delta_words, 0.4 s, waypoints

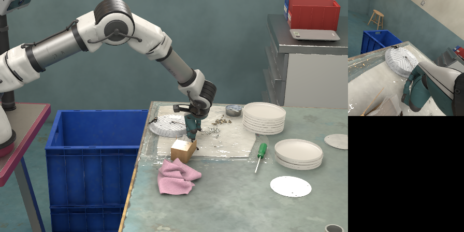R 71 859 1770, 0 100 0, -13 0 99, 0, tips 17 40 106, 19 51 108, 6 44 68, -10 41 61. Camera 869, 1 40 92, 100 -2 0

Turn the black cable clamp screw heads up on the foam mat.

R right 6 down 7 away 1 tipaway 0t501502499i501498499m500500500r500500500
